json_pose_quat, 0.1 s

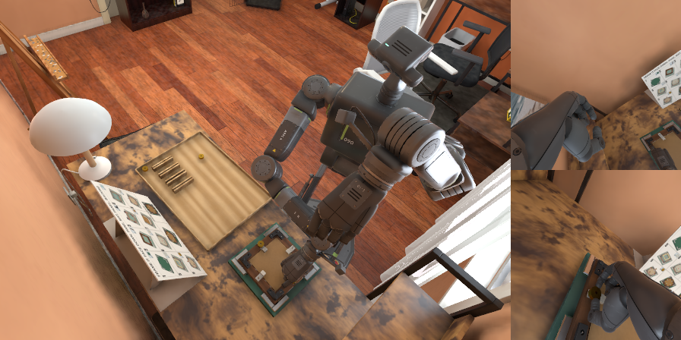R 496 36 49, 0 1 -100, 95 -33 0, 10, tips 14 30 106, 18 63 108, 6 45 63, -10 42 56, -22 42 51. L 581 35 621, 0 0 -100, -97 25 0, 6, tips 17 -32 106, 18 -62 108, 6 -43 74, -10 -41 66, -22 -39 59. Base. Camera 893 35 1145, -53 -27 -81, -56 82 8
{"right": {"position": [0.496, 0.036, 0.049], "rotation": [0.003, -0.814, -0.580, -0.003], "gripper": 0.010, "thumb": [0.014, 0.030, 0.106], "index": [0.018, 0.063, 0.108], "middle": [0.006, 0.045, 0.063], "ring": [-0.010, 0.042, 0.056], "little": [-0.022, 0.042, 0.051]}, "left": {"position": [0.581, 0.035, 0.621], "rotation": [0.001, -0.613, 0.790, 0.001], "gripper": 0.006, "thumb": [0.017, -0.032, 0.106], "index": [0.018, -0.062, 0.108], "middle": [0.006, -0.043, 0.074], "ring": [-0.010, -0.041, 0.066], "little": [-0.022, -0.039, 0.059]}, "base": [0.000, 0.000, 0.000]}

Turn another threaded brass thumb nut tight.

{"right": {"position": [0.496, 0.036, 0.048], "rotation": [0.003, -0.873, -0.488, -0.003], "gripper": 0.000, "thumb": [0.020, 0.046, 0.097], "index": [0.022, 0.046, 0.098], "middle": [0.006, 0.044, 0.063], "ring": [-0.011, 0.042, 0.056], "little": [-0.021, 0.042, 0.051]}, "left": {"position": [0.581, 0.036, 0.621], "thumb": [0.017, -0.032, 0.107], "index": [0.017, -0.062, 0.108], "little": [-0.021, -0.039, 0.059]}}
